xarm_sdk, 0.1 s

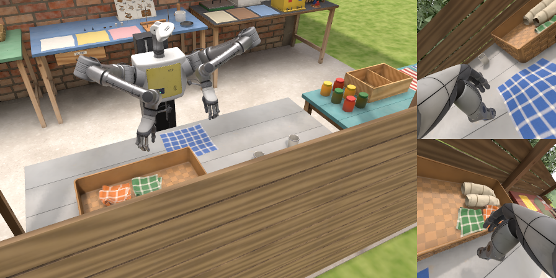R 612 -249 173, -3 4 -100, 66 -75 -5, 49, tips 13 18 134, 25 83 136, 6 83 135, -11 84 131. L 486 129 170, 0 0 -100, -100 0 0, 49, tips 13 -18 134, 25 -84 136, 7 -84 135, -11 -84 131. Base. Camera 1848 -509 1188, -71 33 -62, 42 91 0
right.set_servo_cartesian([612.0, -248.5, 172.9, -177.1, -0.2, 41.6])
right.set_gripper_position(406)
right.move_thumb(13.2, 17.7, 134.3)
right.move_index(24.8, 83.3, 135.5)
right.move_middle(6.4, 83.5, 135.4)
right.move_ring(-11.3, 83.9, 131.0)
left.set_servo_cartesian([486.3, 129.3, 170.0, 179.7, 0.1, -89.9])
left.set_gripper_position(405)
left.move_thumb(13.3, -18.3, 134.1)
left.move_index(24.9, -83.7, 135.6)
left.move_middle(6.5, -84.0, 135.3)
left.move_ring(-11.4, -84.3, 131.2)
base.move(0.0, 0.0, 0.0)

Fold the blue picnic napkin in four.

right.set_servo_cartesian([583.4, -218.6, 172.1, -177.1, -0.2, 50.1])
right.set_gripper_position(407)
right.move_thumb(13.2, 17.4, 134.4)
right.move_index(24.7, 83.4, 135.5)
right.move_ring(-11.2, 84.0, 131.0)
left.set_servo_cartesian([482.4, 124.7, 162.3, 179.8, 0.1, -89.9])
left.move_thumb(13.4, -18.3, 134.1)
left.move_index(24.8, -84.0, 135.6)
left.move_middle(6.5, -83.2, 135.3)
left.move_ring(-11.4, -84.4, 131.2)
base.move(-0.1, 0.0, 0.0)
